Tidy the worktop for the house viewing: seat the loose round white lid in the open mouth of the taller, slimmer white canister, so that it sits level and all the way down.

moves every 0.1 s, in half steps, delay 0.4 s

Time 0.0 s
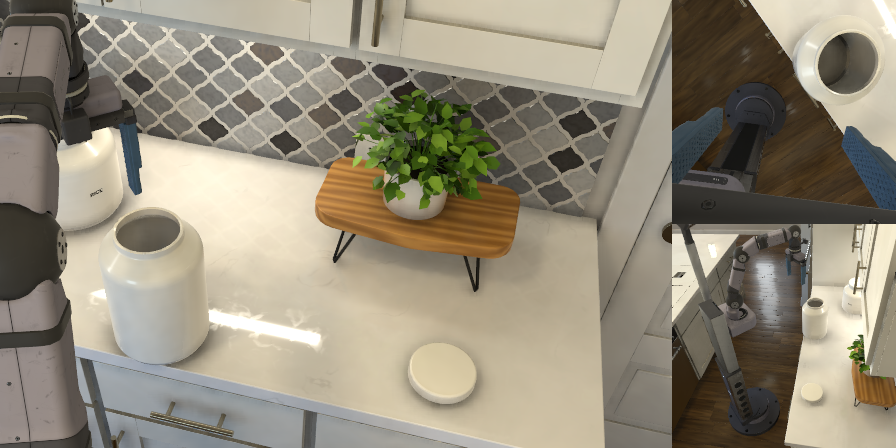C542 R424676444500600499584501554128e434626372

hold
R507508501502502501500
R518518500504506501500
R535530498506510499500
R549538497506512499500
R562548497506512499500
R575556497507514501500
R583556496507514501500
R589554496506514499500
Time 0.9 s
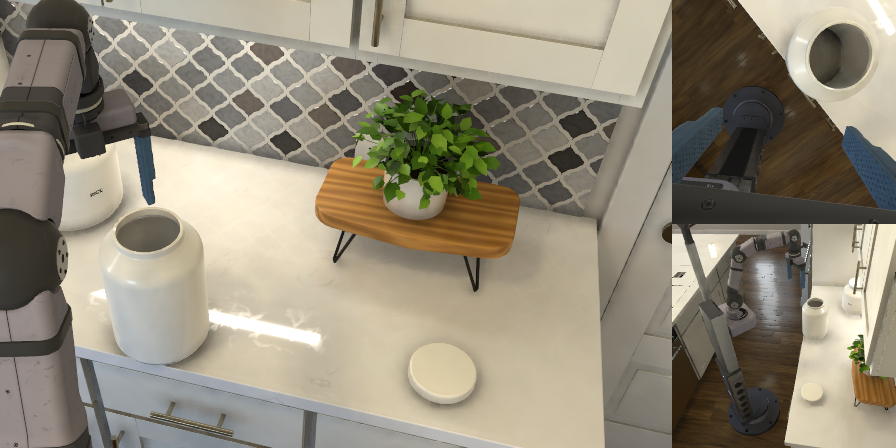C542 R431682444500600503588499548128e436624367

R592552495506514499500
R591550497506514499500
R591548497506512499500
R593548497506512499500
R593546497506514499500
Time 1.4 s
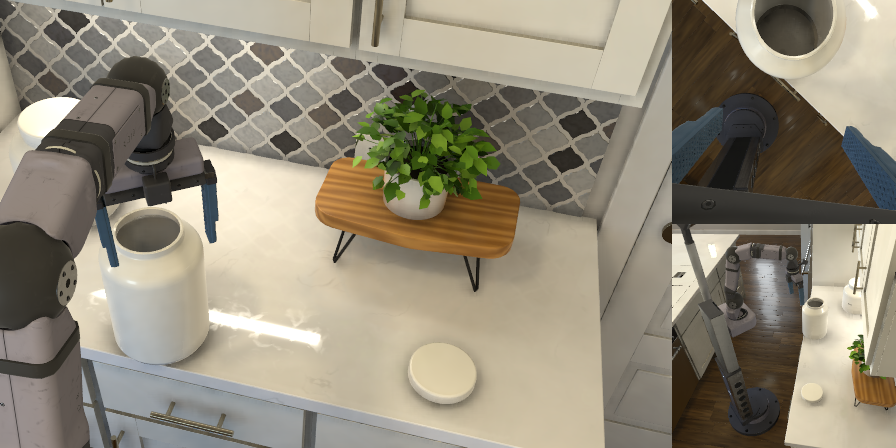C542 R454697443499600509593498536128e440623362

R593544497507514498500
R595544498507514498500
R594544499507514501500
R594544499507514501500
R597544499506514499500
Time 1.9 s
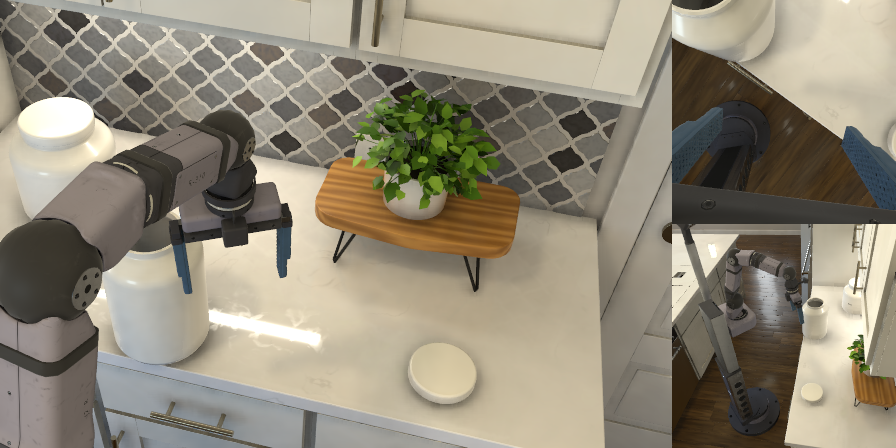C542 R476709442499599514597497525128e444624364

R597542499506514499500
R594542499507514498500
R595544501507514498500
R594544502506514499500
R594546502506514499500
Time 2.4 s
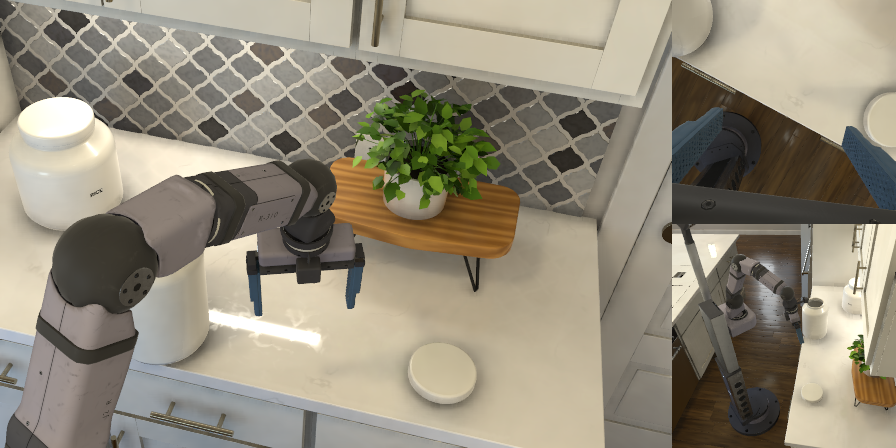C542 R505722442500598520599498511128e458629373

R593548504506514499500
R593550504507514501500
R590552507508514499500
R587556507507516498500
R584558512506514499500
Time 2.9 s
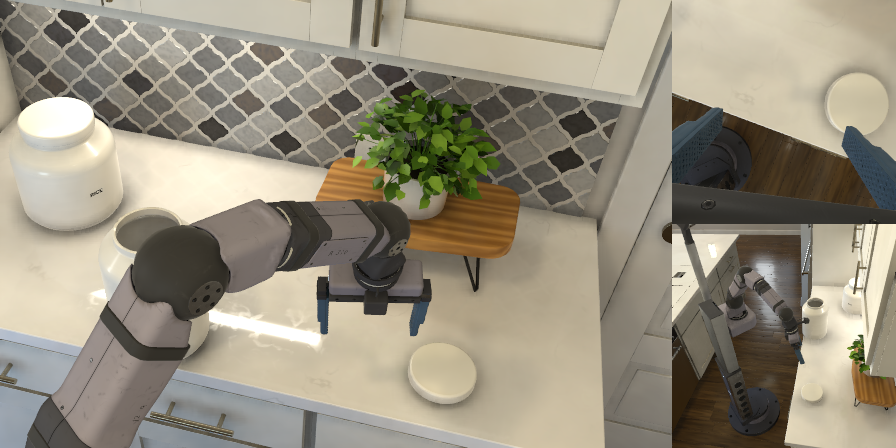C542 R530735443503597525600498497128e474639379

R577562514506514499500
R565564515507514498500
R547558518507514498500
R530548517506512499500
R517536514506508499500
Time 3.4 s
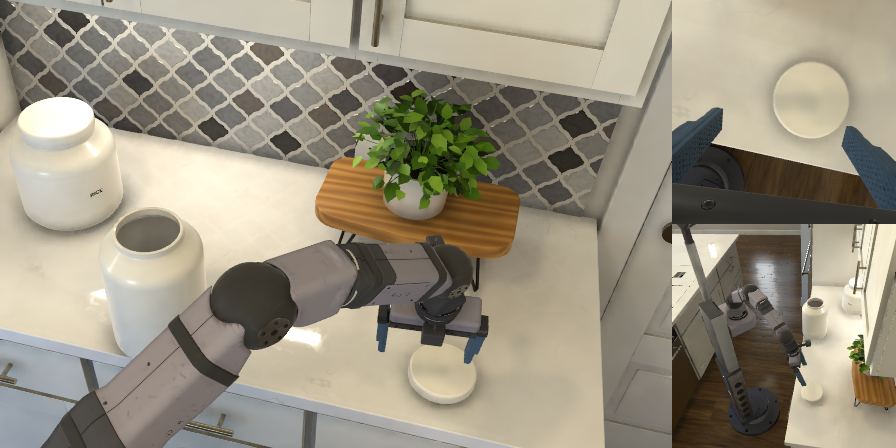C542 R553750445505595529599499484128e490657384

R510524510
R503514505501502498500
hold
hold
hold
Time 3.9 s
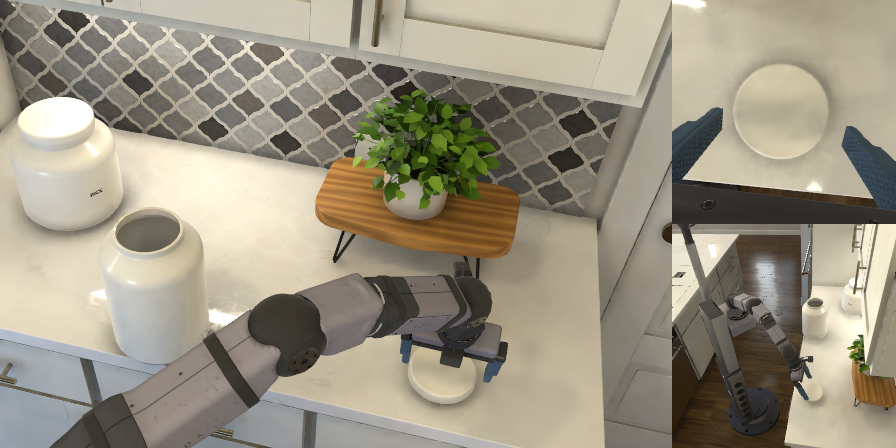C542 R562763449508594533597500476128e496669386

R499500502
R498506506
R497512513
R499520514
R500524513
R501526511
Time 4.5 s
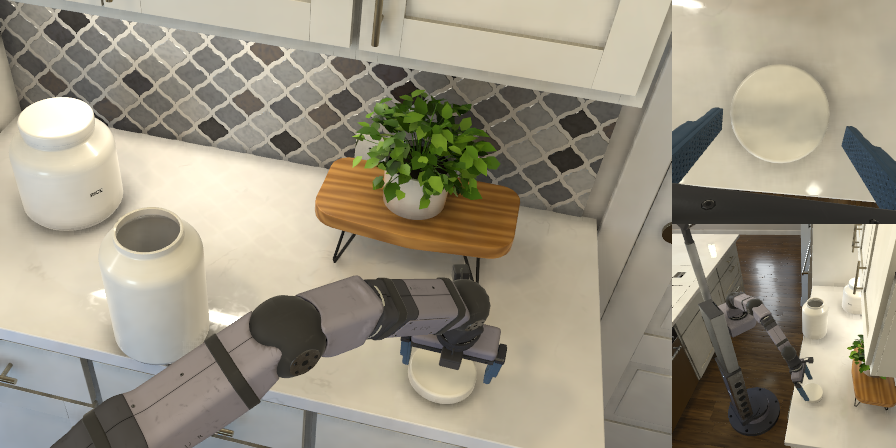C542 R561763449509594533597500475128e496670386

R501530511
R501530511
R502528510
R504522508
R502514504
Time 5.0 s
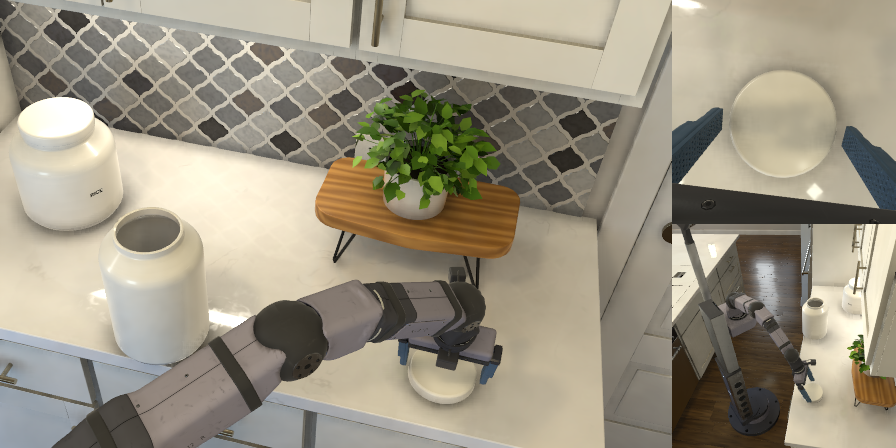C542 R561769453509594533597500475128e497676389

R500506503
hold
hold
R500500500500500500472
hold
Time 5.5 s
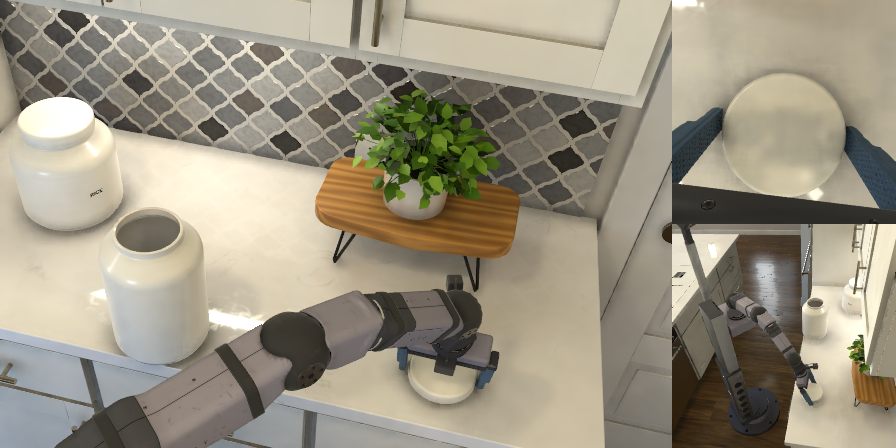C542 R562775455509594533597500475128e497681390

hold
hold
hold
hold
R501486498
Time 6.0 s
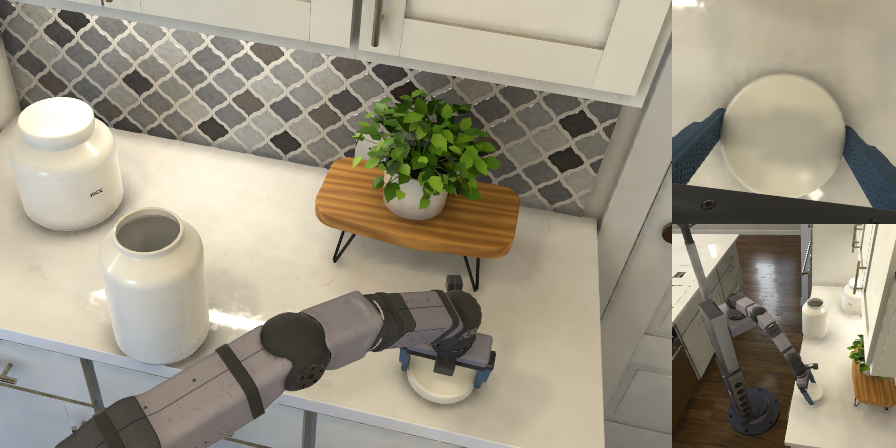C542 R562775455509594533597500475118e497681390

R501468498
R500442500
R500424500
R500422500
R500432500
R500460500
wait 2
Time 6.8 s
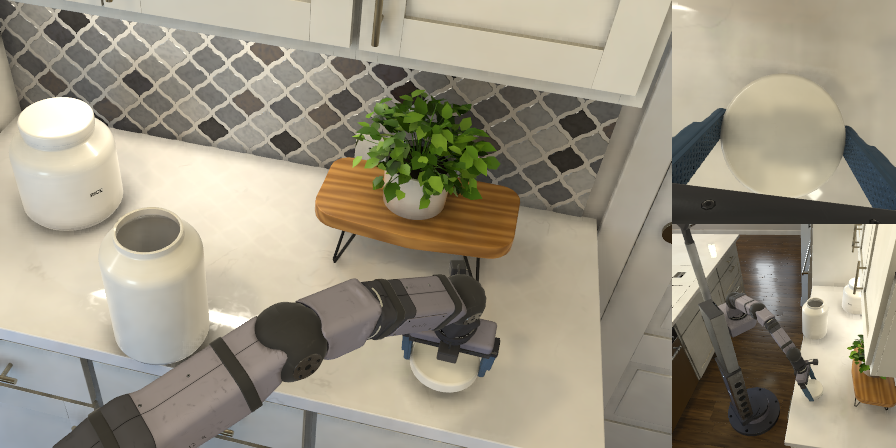C542 R562762455509594533597500475118e495673389

hold
R493478499
R483456502
R468442505
R452442507499500502500
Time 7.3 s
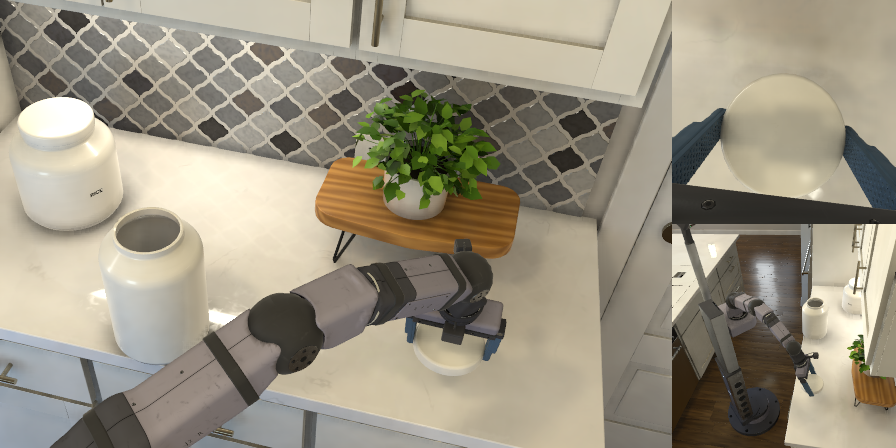C542 R562755455509594533597500475118e495671388

R437438513
R425436513
R417438512
R416442514
R415446515
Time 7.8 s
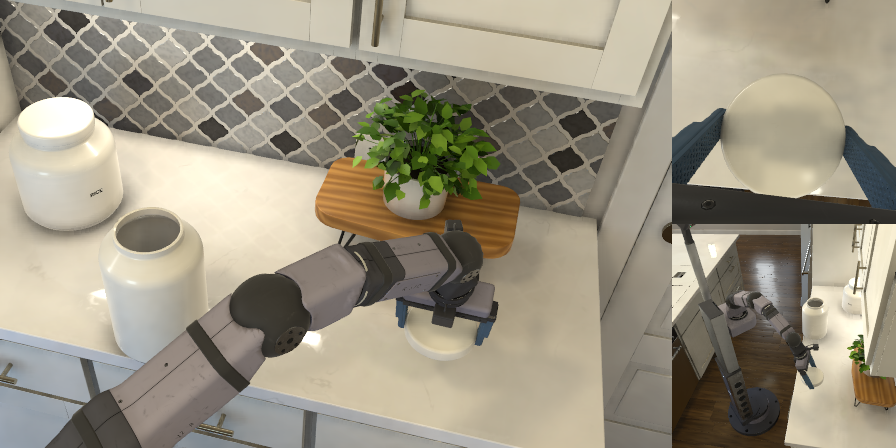C542 R554743456509594533597500475118e487657387

R412450516
R410454514
R409456513
R408460515
R406462516
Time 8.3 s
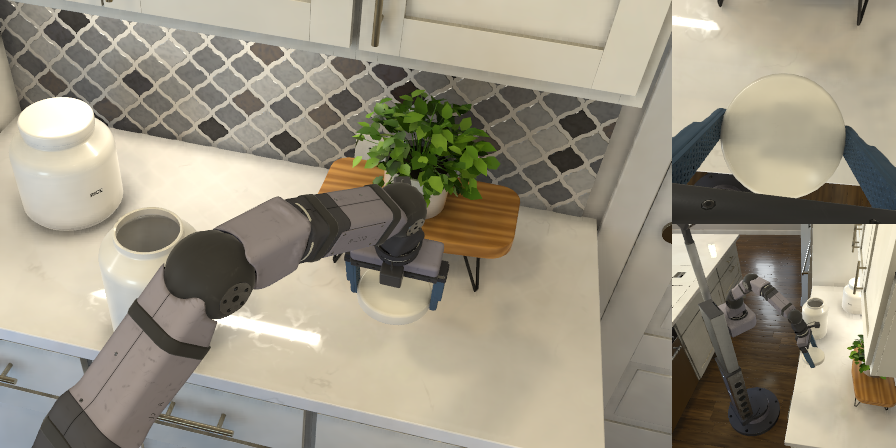C542 R531727460509594533597500475118e471640384

R406464516
R405466518
R404470517
R404472517502500501500
R404476517
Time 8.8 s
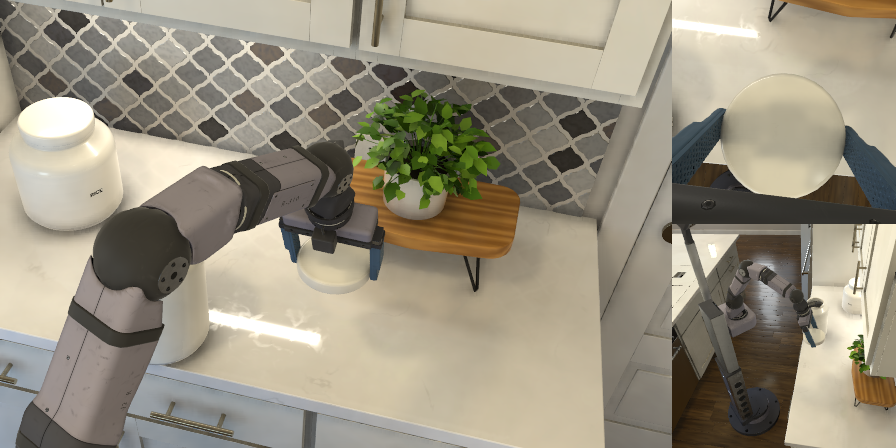C542 R509717463509594533597500475118e459632380

R402478515
R401480517
R404484517
R409488516
R422492513
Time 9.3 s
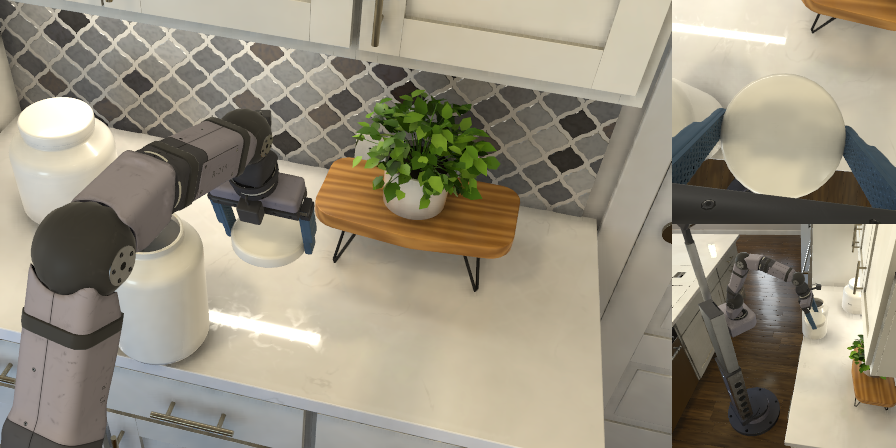C542 R480709468509594533597500475118e446627374

R437494510500498503500
R452498507
R466500506
R479498503
R490498502
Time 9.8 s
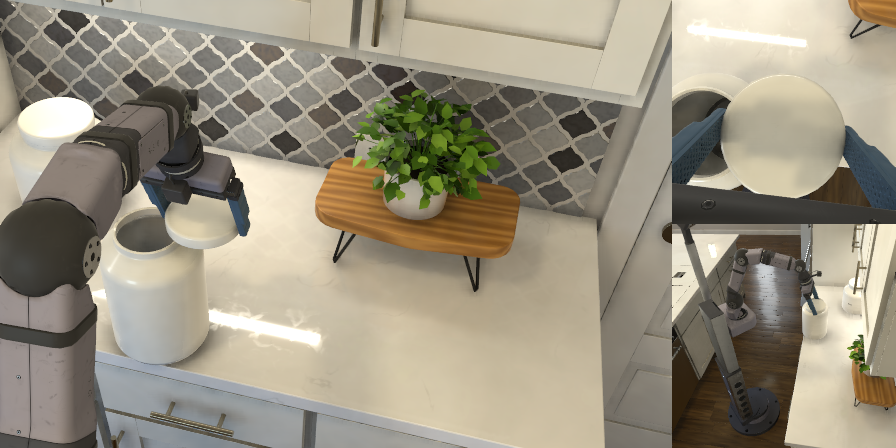C542 R456706472509594533597500475118e440626374

hold
hold
hold
R487500500
R473500501
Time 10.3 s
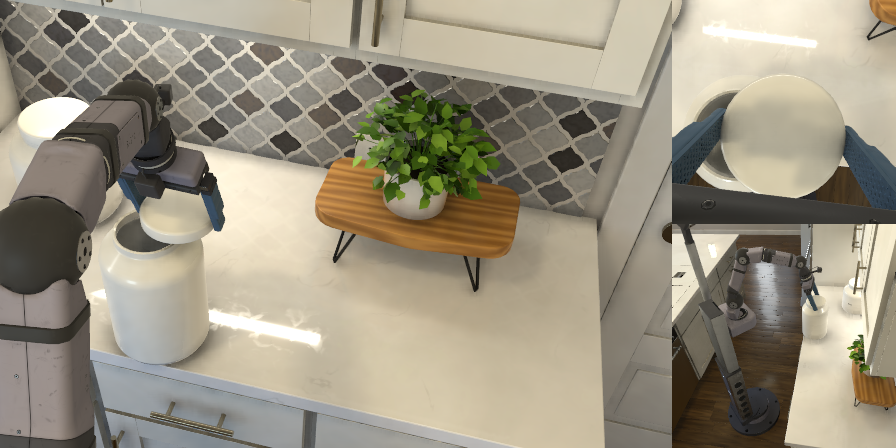C542 R449706473508594533597501475118e439627375

R460502501
R452506502
R455510502
R465512502
R479512501
R492510501
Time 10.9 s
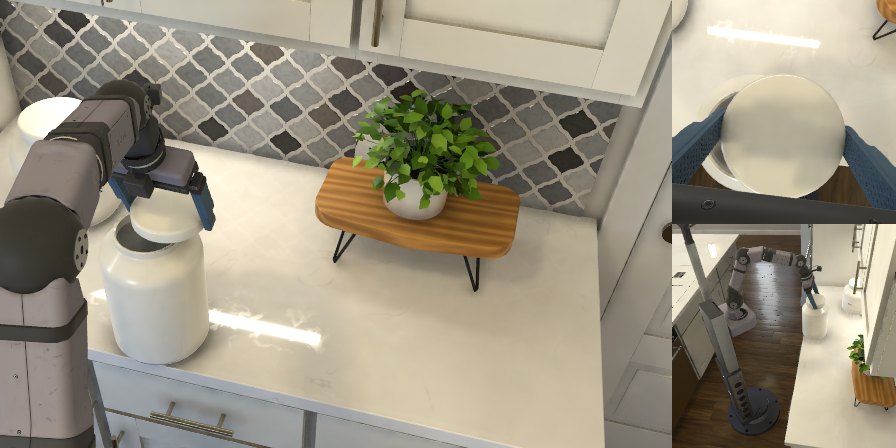C542 R443706474508594533597500475118e437627375

R497510500
R500512500
R500512500
R500512500
R500512500
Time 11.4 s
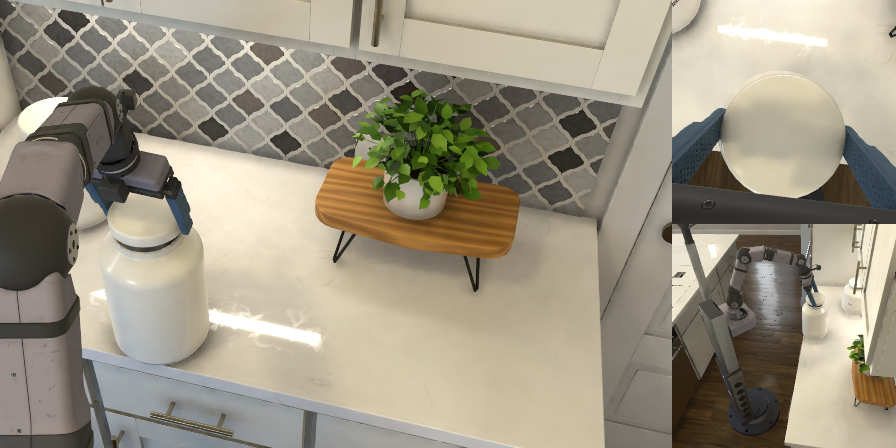C542 R436709474508594533597500475118e435627376

R500510500
R500508497
R500506497
hold
hold
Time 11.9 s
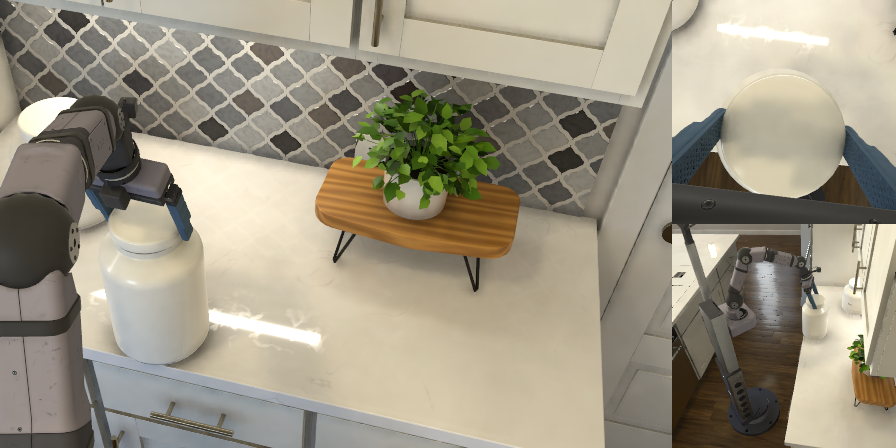C542 R436713474508594533597501475118e435627377

R500502500500502500515
R500500500
R500498500
hold
hold
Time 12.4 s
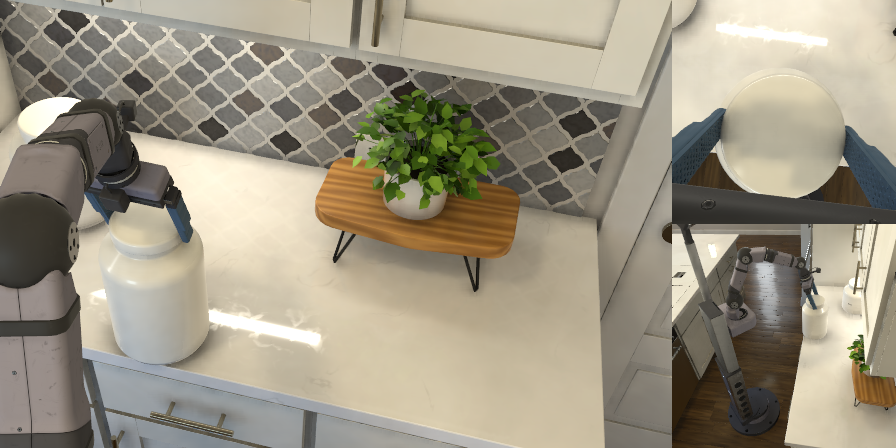C542 R436714474509594533597500476118e435627377

hold
hold
hold
R498486493
R496468489499498502500
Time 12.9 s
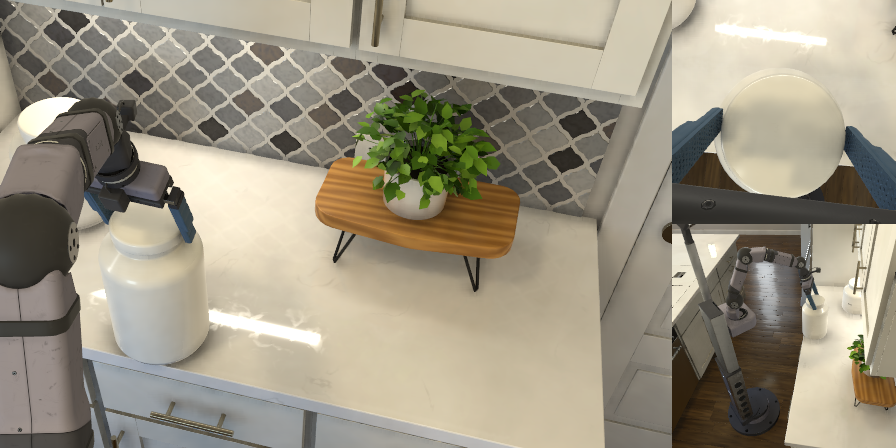C542 R436714474509594533597500475128e435627377

R494450482
R496438476500500500500
R494434469
R494436469
R495452478
R497470485
R498488493
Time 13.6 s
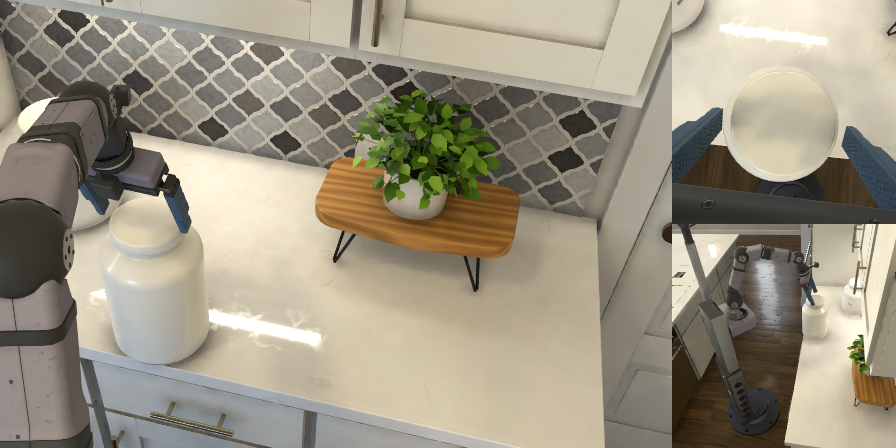C542 R435702470508594533597500475128e435625369

R500496497
hold
hold
hold
hold
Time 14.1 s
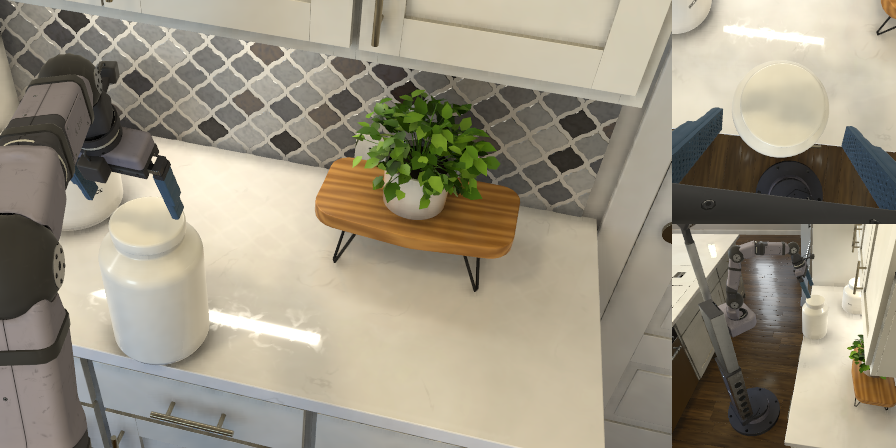C542 R434692465508594533597500475128e436624365

hold
hold
hold
hold
hold
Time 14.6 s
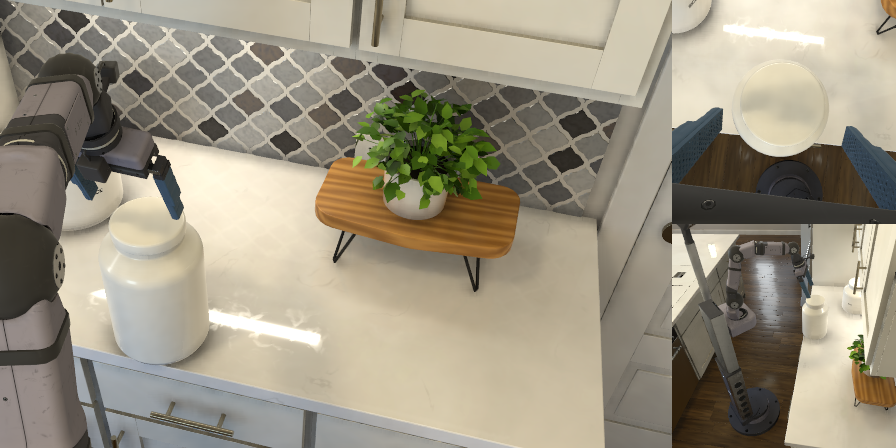C542 R434692465508594533597500475128e436624365

hold
hold
hold
hold
hold
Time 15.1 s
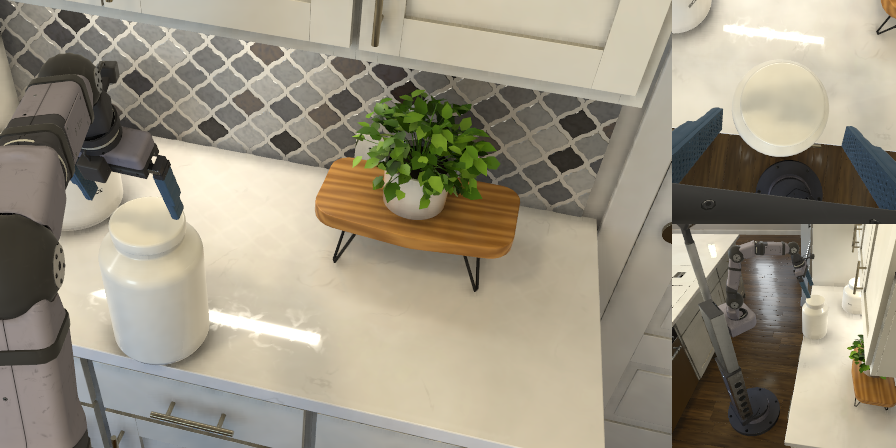C542 R434692465508594533597500475128e436624365

done
